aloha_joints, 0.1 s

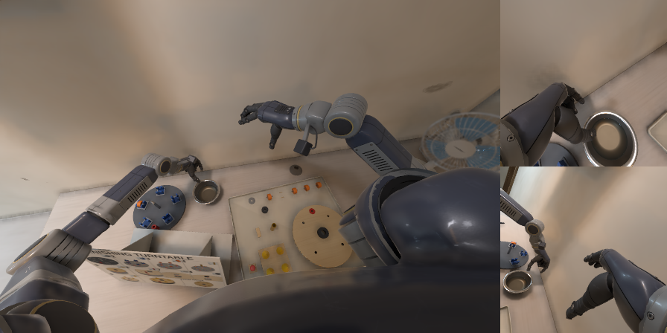R joints 79 63 -75 129 73 -56 3, 432 -149 421, 32 27 -91, 70 58 42, 96, tips 15 -12 123, 21 106 124, 4 106 125, -13 107 122, -28 104 102. L joints 39 53 -91 73 57 -47 27, 540 84 122, -22 -24 -95, -95 28 15, 38, tips 15 -11 125, 15 -83 126, 7 -44 74, -10 -40 66, -21 -39 60. Torso joints 688. Base. Head -17 57. Camera 100 -21 786, 52 -16 -84, -30 -95 0
[0.674, 0.917, -1.582, 1.269, 0.996, -0.817, 0.463, 0.39, 0.015, -0.011, 0.125, 0.015, -0.083, 0.126, 0.007, -0.044, 0.074, -0.010, -0.040, 0.066, -0.021, -0.039, 0.060, 1.376, 1.096, -1.302, 2.243, 1.281, -0.982, 0.046, 1.00, 0.015, -0.012, 0.123, 0.021, 0.106, 0.124, 0.004, 0.106, 0.125, -0.013, 0.107, 0.122, -0.028, 0.104, 0.102, 0.688, 0.000, 0.000, 0.000, -0.305, 0.996]

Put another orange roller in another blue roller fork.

[0.538, 0.868, -1.559, 1.280, 0.815, -0.799, 0.700, 0.40, 0.015, -0.010, 0.124, 0.015, -0.083, 0.126, 0.007, -0.044, 0.073, -0.010, -0.040, 0.065, -0.021, -0.039, 0.060, 1.377, 1.095, -1.303, 2.243, 1.281, -0.981, 0.045, 1.00, 0.015, -0.012, 0.123, 0.021, 0.106, 0.124, 0.004, 0.106, 0.125, -0.013, 0.107, 0.122, -0.028, 0.104, 0.102, 0.689, 0.000, 0.000, 0.000, -0.304, 0.995]
